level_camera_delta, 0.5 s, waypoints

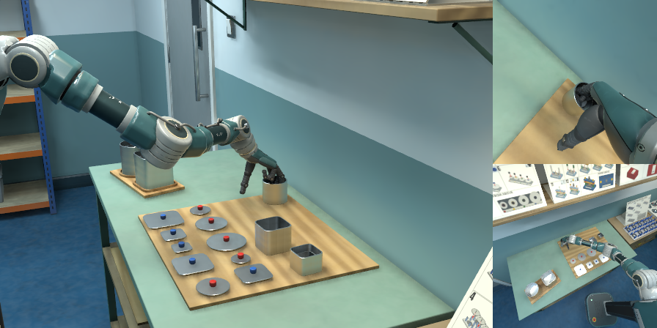R 28 632 1673, -6 100 -1, 87 6 50, 96, tips 15 -12 123, 21 106 124, 4 91 122, -13 106 122, -21 37 55. Base. Camera 1510, -1 32 95, 100 2 0

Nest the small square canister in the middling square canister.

R506440497500500500501t500500500i500500500m500500501r499500500l500499500 B500500500
